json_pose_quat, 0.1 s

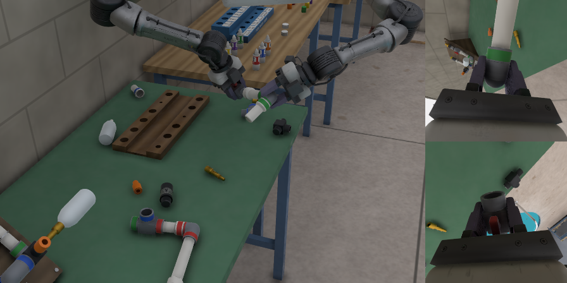R 375 -149 991, -14 42 -90, -47 77 43, 34. L 539 -82 1047, -5 -84 -55, 9 54 -84, 34. Base. Camera 1818 -355 1730, -84 7 -53, 10 99 -3
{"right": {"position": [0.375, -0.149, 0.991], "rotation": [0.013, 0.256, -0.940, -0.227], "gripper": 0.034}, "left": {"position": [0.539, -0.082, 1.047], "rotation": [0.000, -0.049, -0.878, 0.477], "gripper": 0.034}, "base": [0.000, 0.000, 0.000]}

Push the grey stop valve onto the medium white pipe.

{"right": {"position": [0.379, -0.147, 0.993], "rotation": [0.013, 0.254, -0.940, -0.227], "gripper": 0.000}, "left": {"rotation": [0.001, -0.049, -0.877, 0.477], "gripper": 0.000}}
